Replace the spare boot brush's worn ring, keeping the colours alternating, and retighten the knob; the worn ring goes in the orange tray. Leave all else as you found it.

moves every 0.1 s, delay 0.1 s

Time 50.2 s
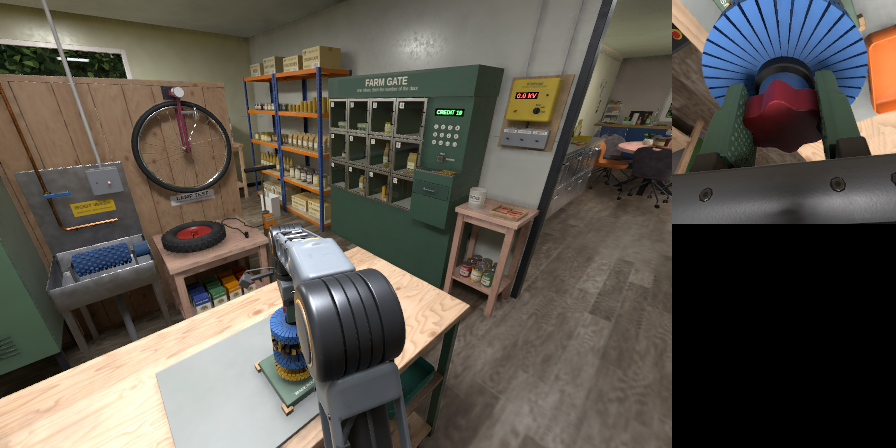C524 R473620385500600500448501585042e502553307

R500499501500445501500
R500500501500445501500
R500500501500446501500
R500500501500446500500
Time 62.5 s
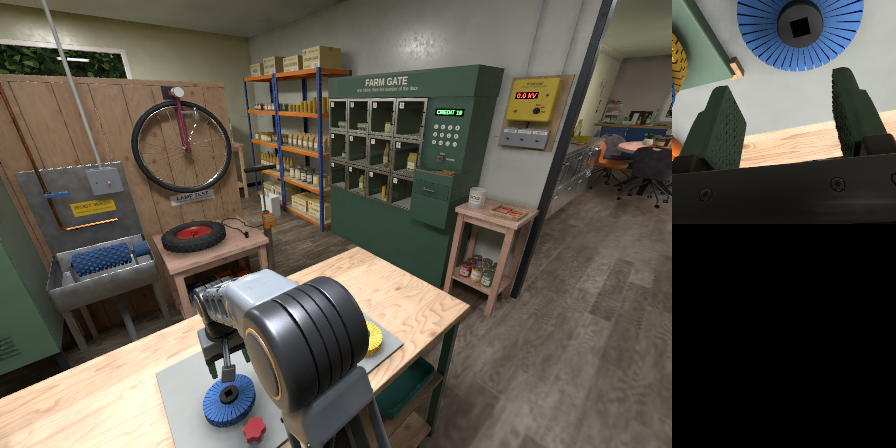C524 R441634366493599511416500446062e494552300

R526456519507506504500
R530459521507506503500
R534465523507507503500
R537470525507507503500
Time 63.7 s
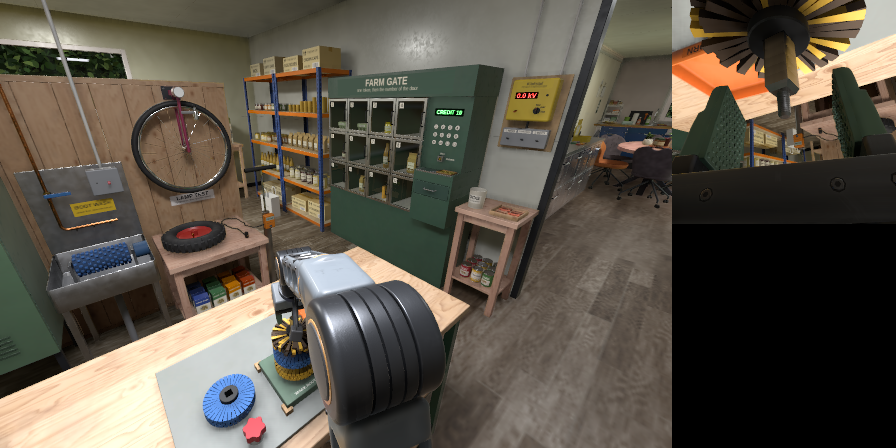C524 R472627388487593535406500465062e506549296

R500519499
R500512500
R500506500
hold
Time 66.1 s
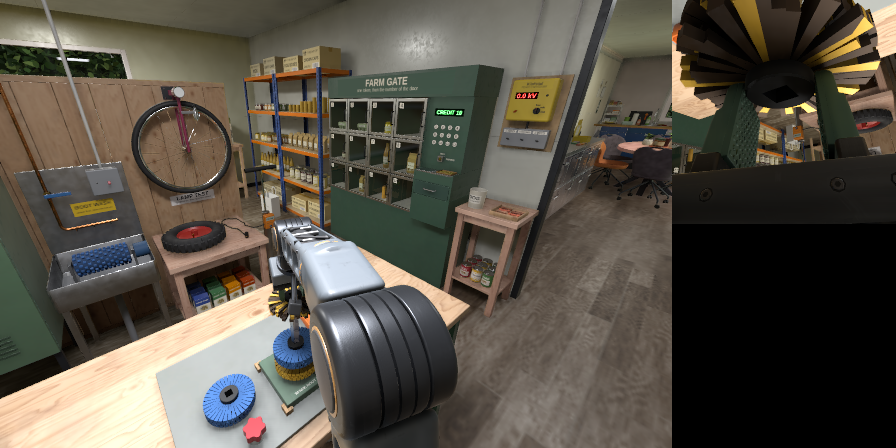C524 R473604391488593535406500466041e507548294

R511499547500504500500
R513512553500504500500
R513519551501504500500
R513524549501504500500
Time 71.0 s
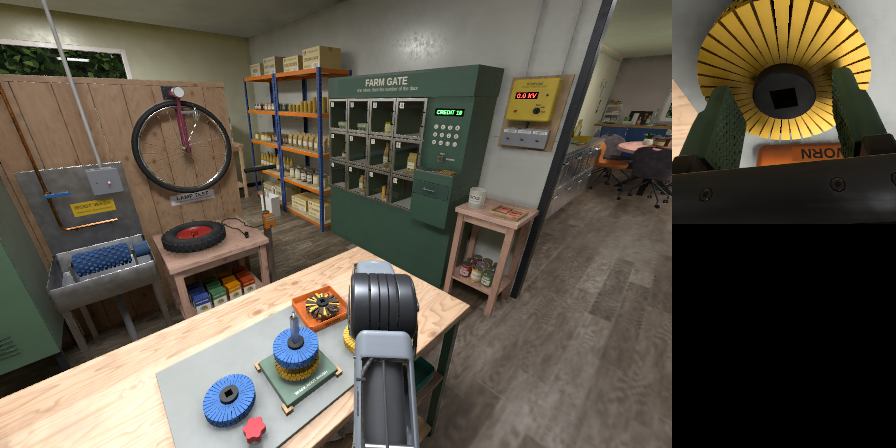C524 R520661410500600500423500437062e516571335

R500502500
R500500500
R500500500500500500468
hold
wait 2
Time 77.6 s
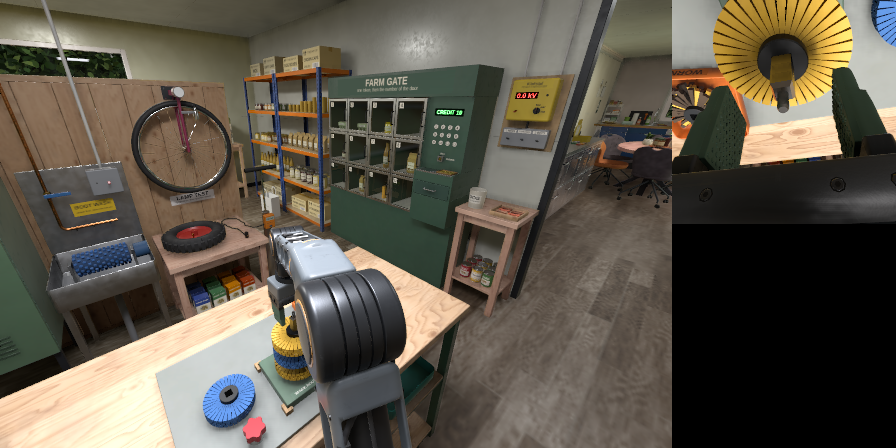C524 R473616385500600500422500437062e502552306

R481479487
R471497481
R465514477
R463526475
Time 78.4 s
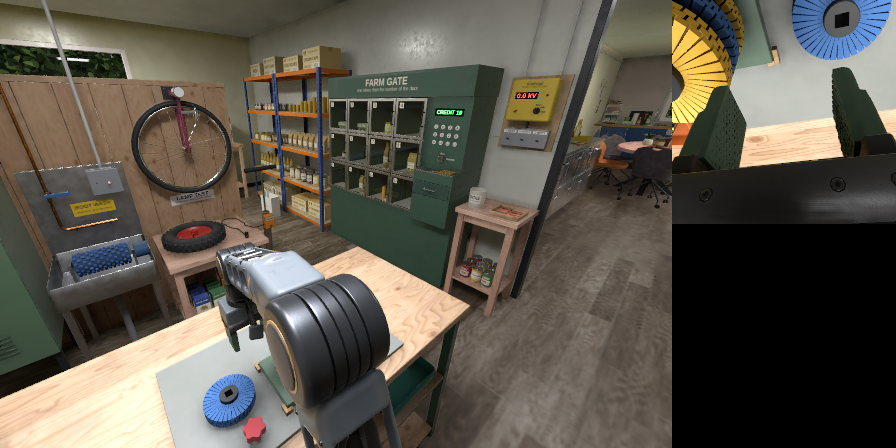C524 R447629368500600500422500437062e495552302

R473542482
R478541485
R484539489
R490531494
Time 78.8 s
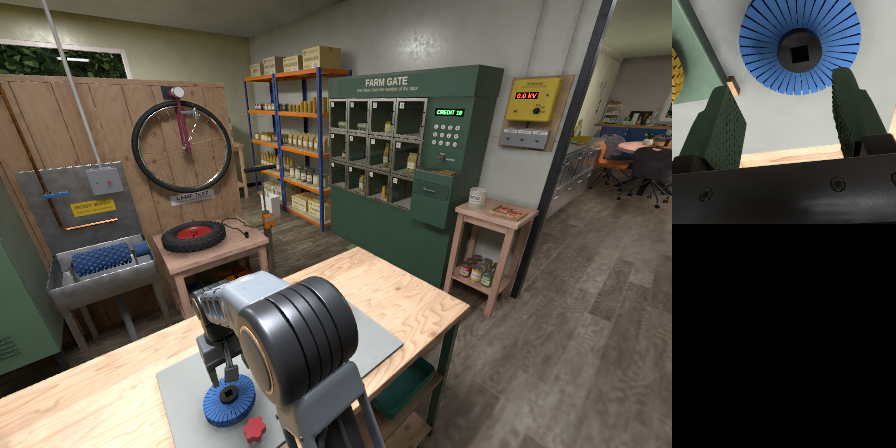C524 R438646361500600500422500437062e488556305

R495521497
R499511499
hold
hold
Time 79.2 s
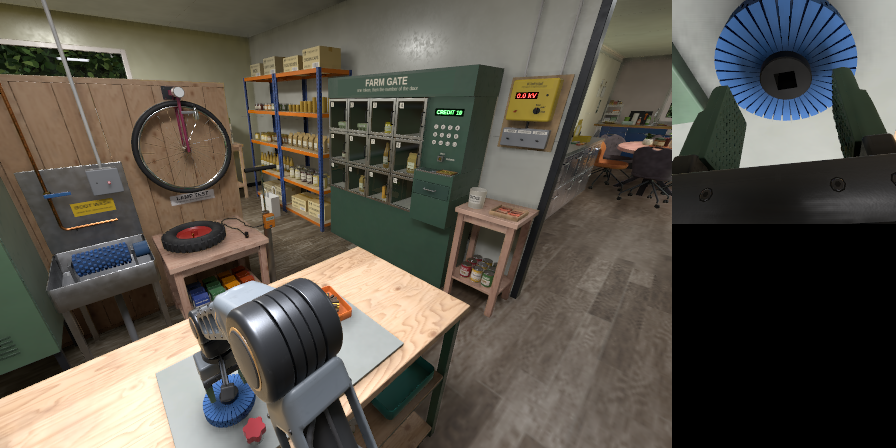C524 R437652360500600500422500437062e486557307

R500500500
hold
R499503501
R497509504
R496515505
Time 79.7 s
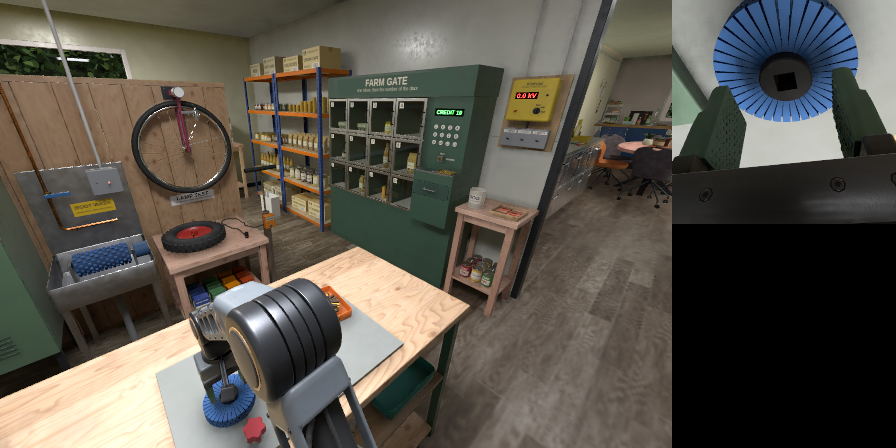C524 R436654361500600500422500437062e485558308

R497520503
R499519501500500500500
R500514500
R500507501
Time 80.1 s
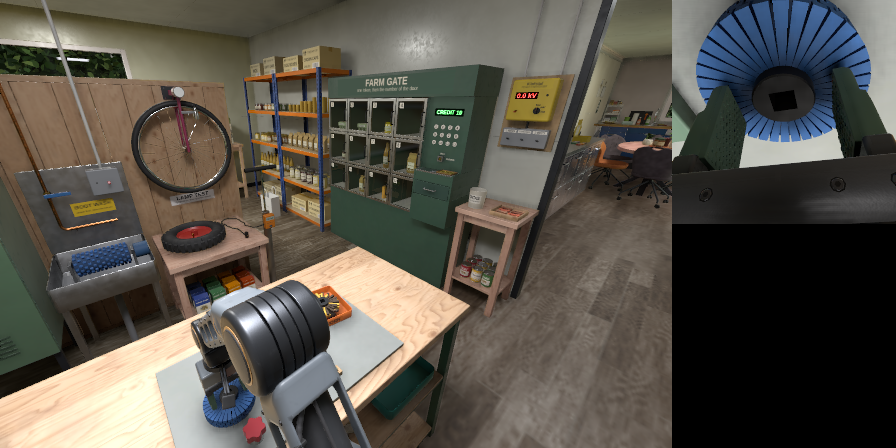C524 R435662362500600500422500437062e482561311

R500503500
R500501500
R500500500500500500468
hold
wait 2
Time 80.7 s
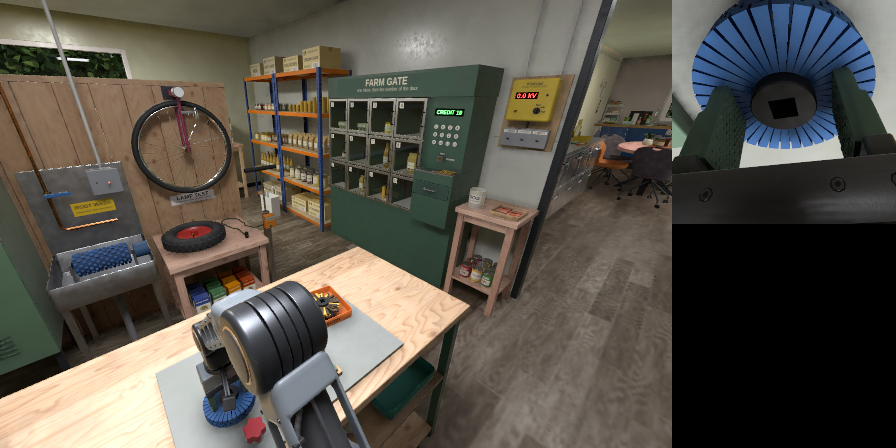C524 R435662362500600500422500437062e482561312

hold
hold
hold
hold
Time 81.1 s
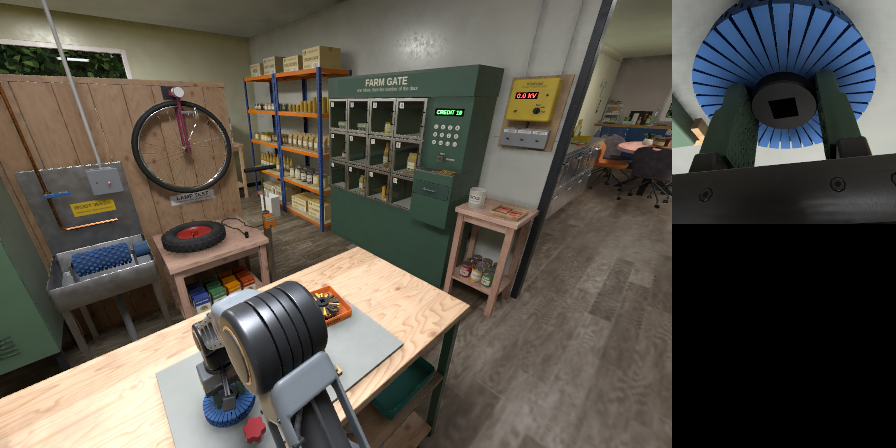C524 R435662362500600500422500437042e482561312

hold
hold
R500492500
R501481500
R502465501
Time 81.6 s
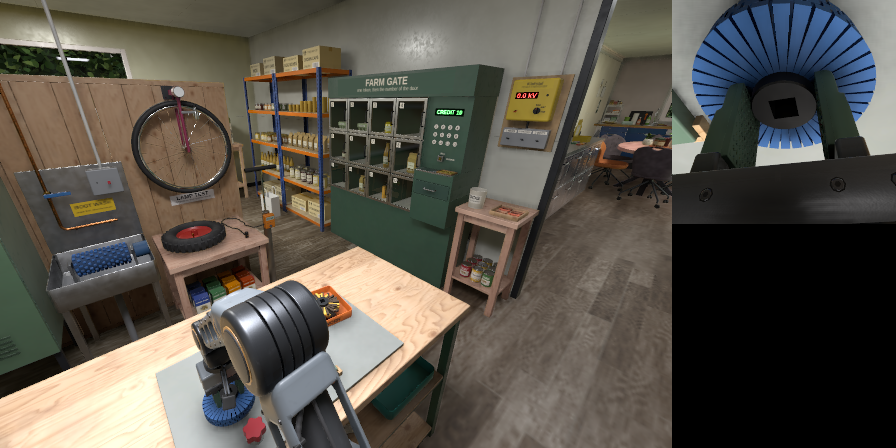C524 R435659362500600500422500437041e483560310

R504453502
R507447504
R511446506
R515447509
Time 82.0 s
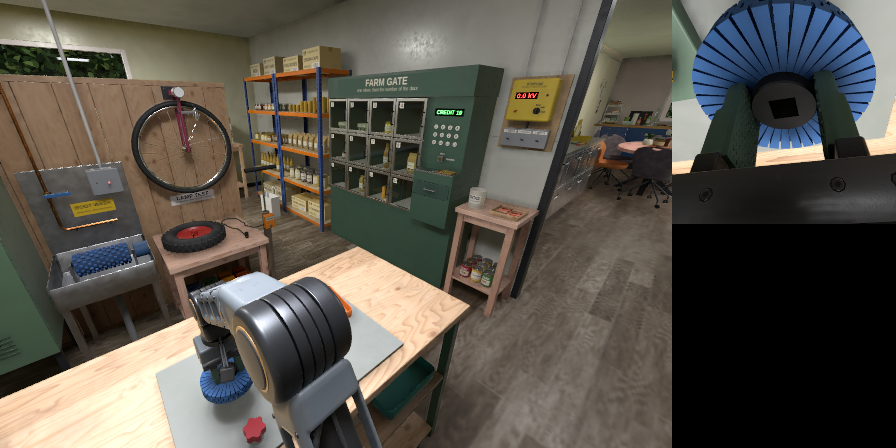C524 R438637364500600500422500437041e490554304

R519448512
R523451514
R527454516
R531459519
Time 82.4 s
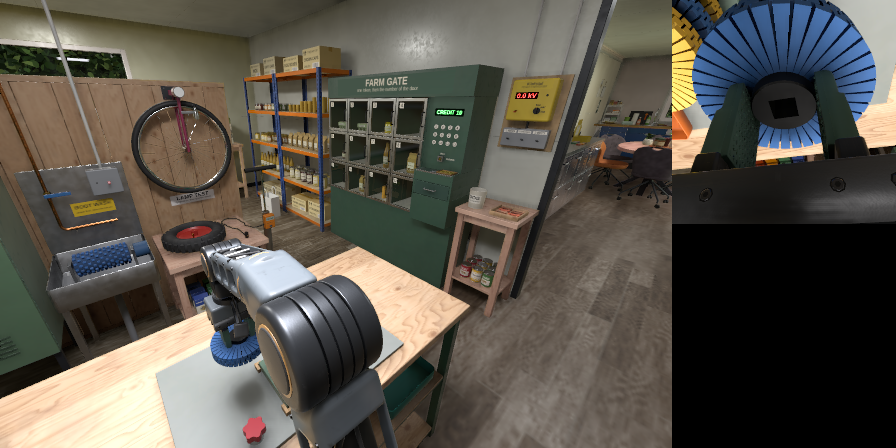C524 R448616369500600500422500437041e496551301

R535463522
R539471525
R541479526
R538495524
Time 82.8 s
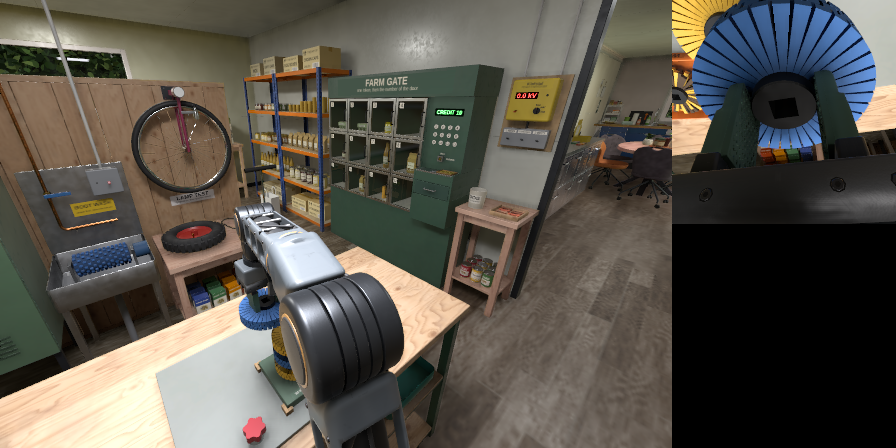C524 R464603380500600500422500437041e501551303

R532509519
R519515511
R507513505
R501508501
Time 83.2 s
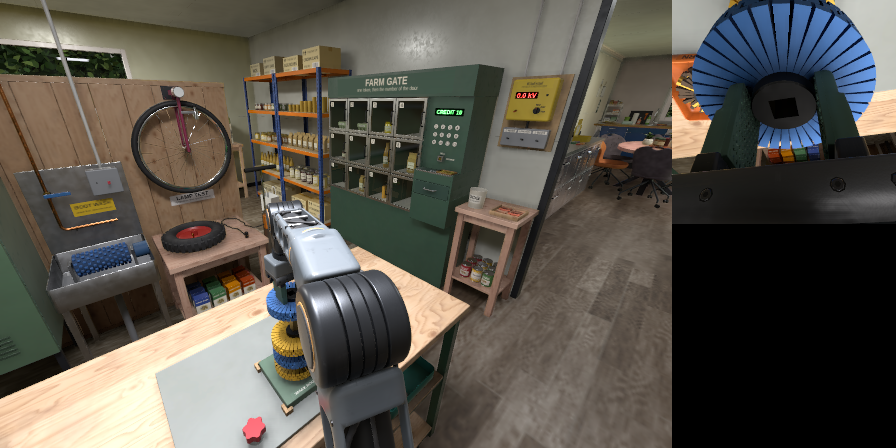C524 R473608385500600500422500437041e503552305

hold
hold
hold
R499504500
R499508501500499500500
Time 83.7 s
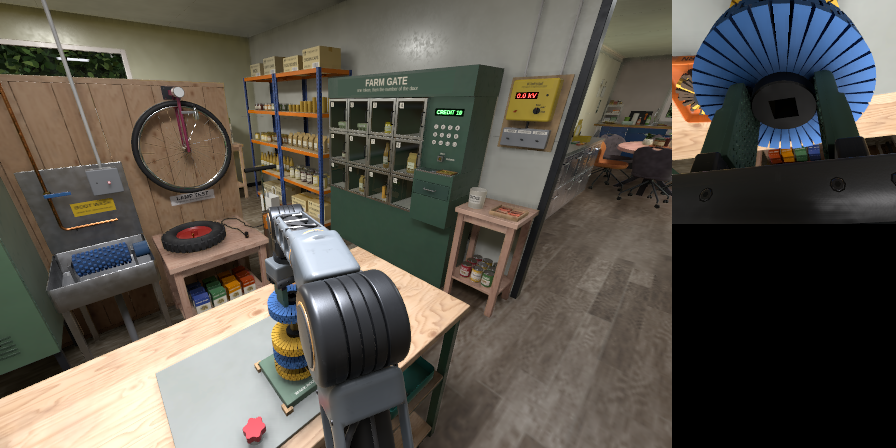C524 R473609385500600500422500437041e503552305

R499511501
R500513500
R500514500
R500515500
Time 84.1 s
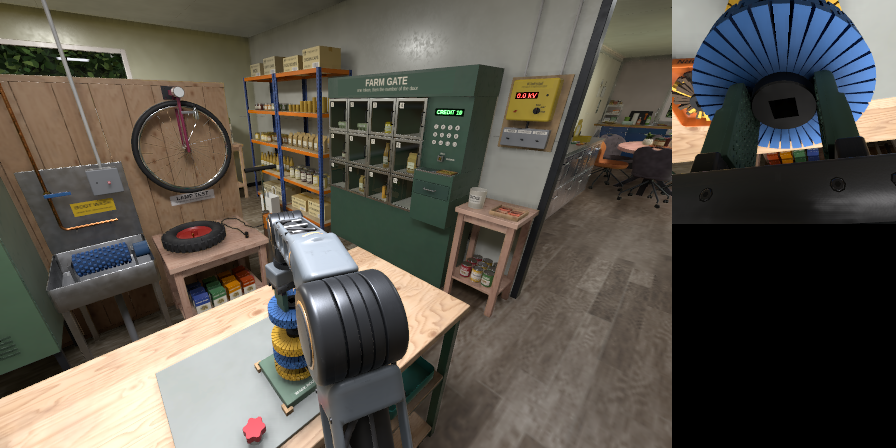C524 R473614385500600500423500436041e502552306

R500519500
R500522500
R500518500
R500512500
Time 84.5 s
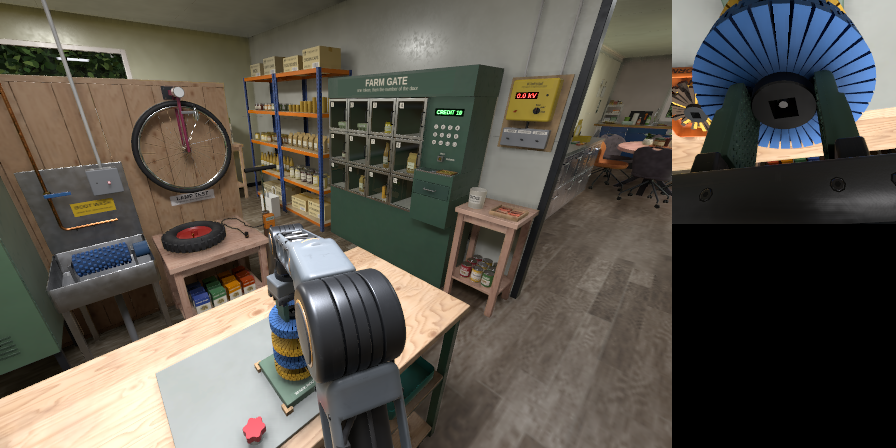C524 R473622385500600500423500436041e502553308

R500505500
hold
hold
R500501500500500500521
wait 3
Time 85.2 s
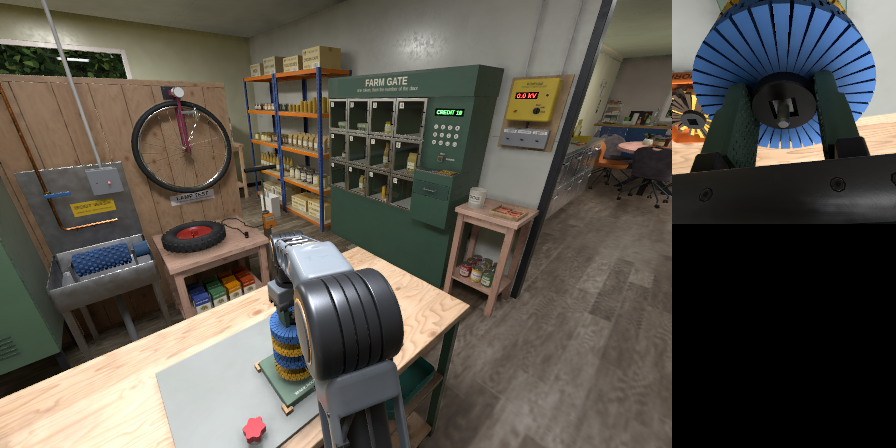C524 R473624385500600500423500436041e502553308

hold
hold
hold
hold
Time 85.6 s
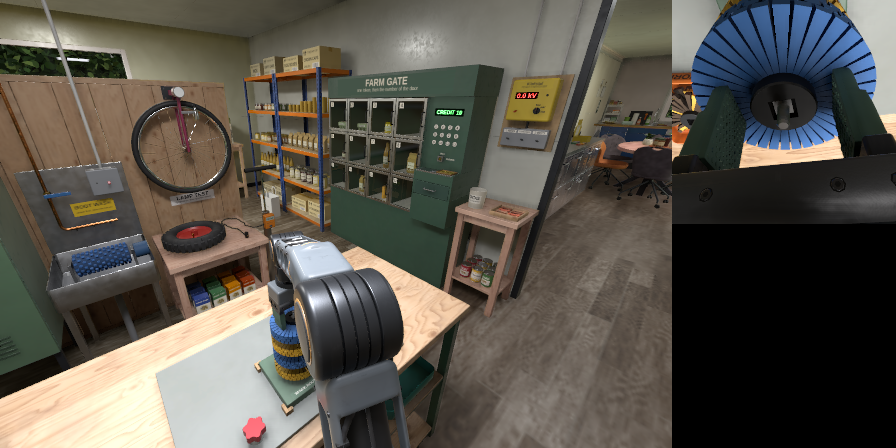C524 R473624385500600500423500436062e502553308

R500496500500500500506
R500488500
R499477497
R498468493
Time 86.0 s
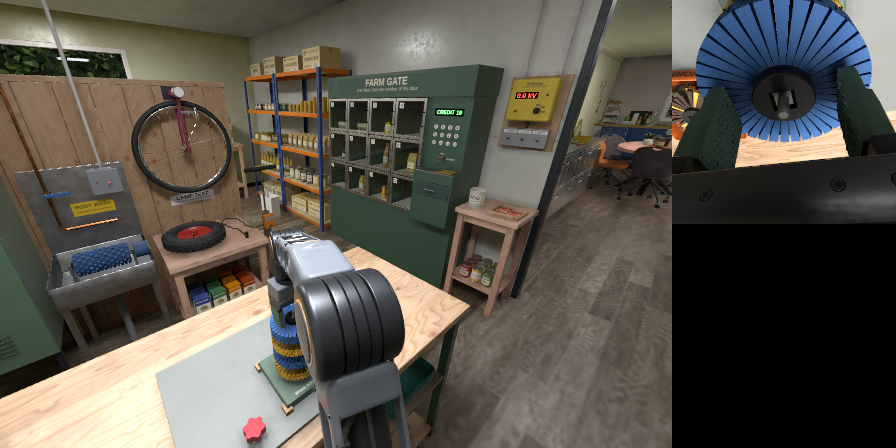C524 R473619385500600500423500436068e502552307

R493471482
R487483467
R483499455
R482513452
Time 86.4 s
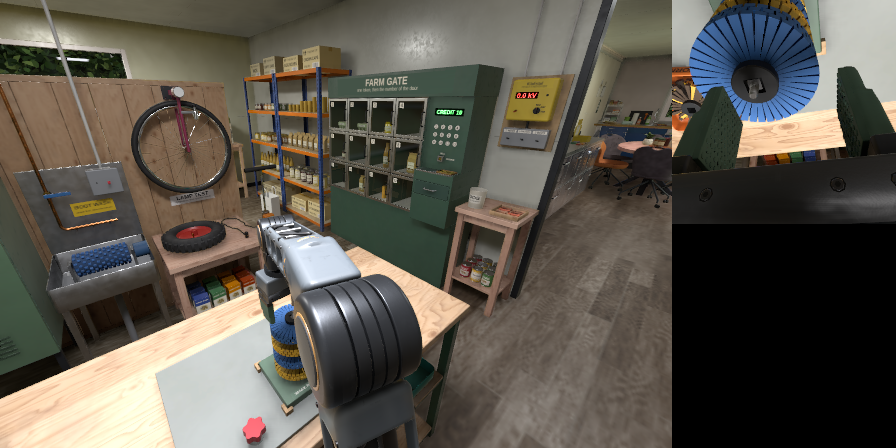C524 R468612372500600501423501436068e504549296

R482524455
R483532458
R485537462
R487541467
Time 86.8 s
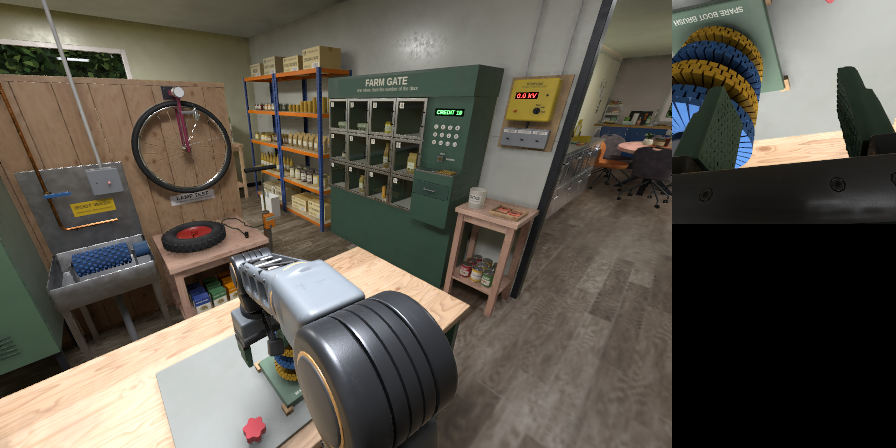C524 R461625354500600501423501436068e506547287

R489546472
R491549477499501500500
R494548484
R496545490
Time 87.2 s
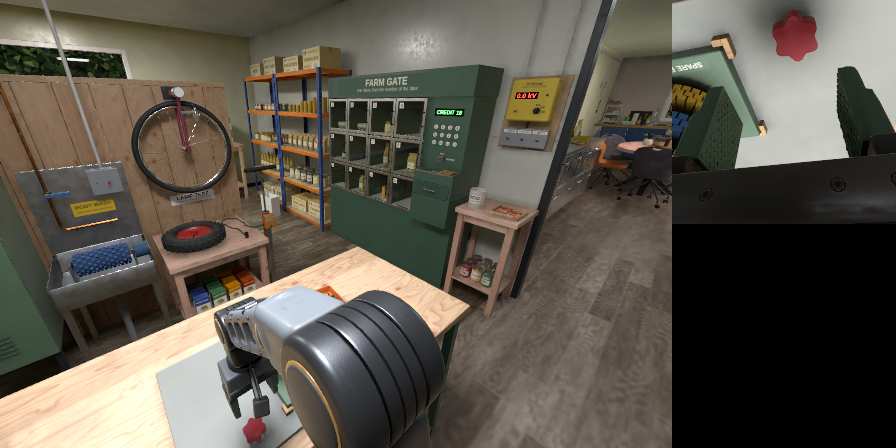C524 R457645344501600500422500437068e502548290

R498536494
R499524497
R500512500
R500505500
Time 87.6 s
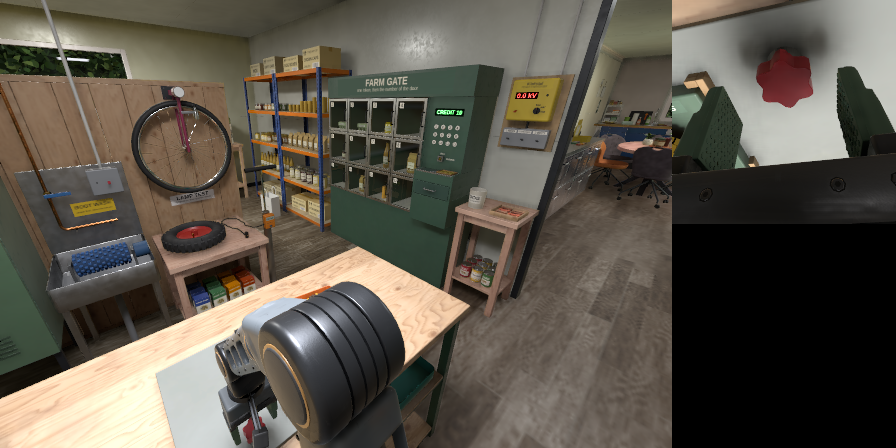C524 R456656342500600500422500437068e498549295

hold
hold
R500499501
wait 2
R500499501
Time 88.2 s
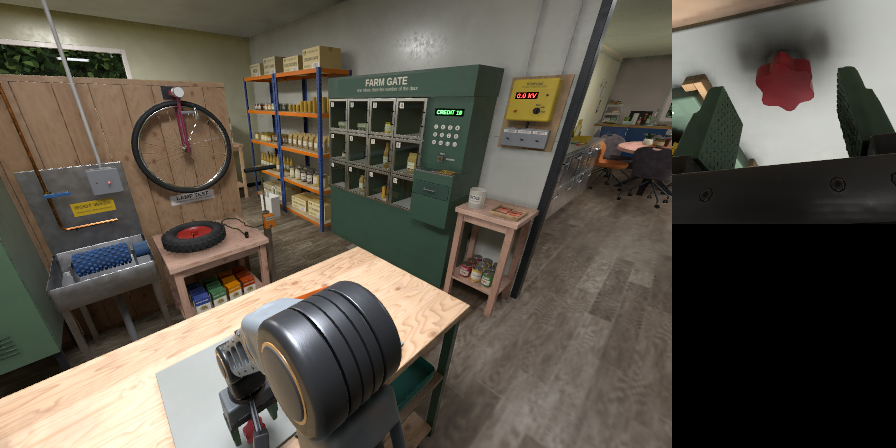C524 R456657342500600500422500437068e498549295

hold
hold
hold
R498506503500500500494
R496513505
